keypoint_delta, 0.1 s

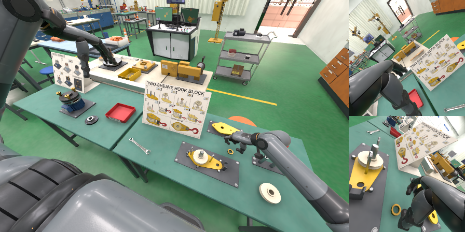R 331 601 323, -1 100 1, -61 -1 79, 22, tips 18 19 110, 26 72 108, 6 44 75, -13 40 66. L -273 190 425, 0 100 0, -40 0 -92, 96, tips 17 13 122, 29 -106 123, 6 -107 125, -18 -107 121. Base. Camera 1436, 0 73 68, 100 0 0

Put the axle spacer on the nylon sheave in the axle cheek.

R499499500505501494497501505t500494500i500503501m500500500r500500501 L500500500 B500500500
